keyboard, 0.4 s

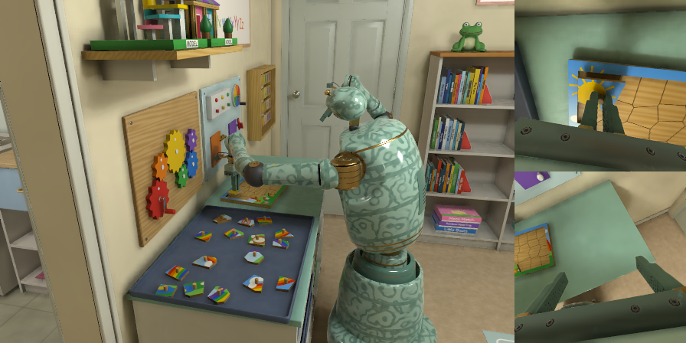R 346 388 1862, -51 83 24, 43 0 91, 110. L -104 634 1522, -2 100 -1, 47 1 88, 9. Base. Camera 686, 0 34 94, 100 1 0

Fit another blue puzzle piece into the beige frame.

L> a5 f12 s1 e1 x9
